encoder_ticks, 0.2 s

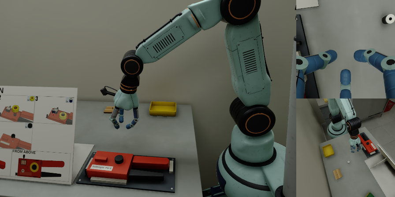R joints -4 0 114 -5 42 134, 434 24 79, 23 -2 -97, -59 -80 -12, 31, tips 0 -24 146, 21 12 146, -21 12 147. Torso joints 143. Camera 237 656 508, 13 -89 -44, -99 -13 -3
1997,2043,3341,1997,2529,3574,31,0,-24,146,21,12,146,-21,12,147,143

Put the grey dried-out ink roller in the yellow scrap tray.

2063,2054,3334,2013,2481,3505,32,0,-24,146,21,12,147,-21,12,147,143
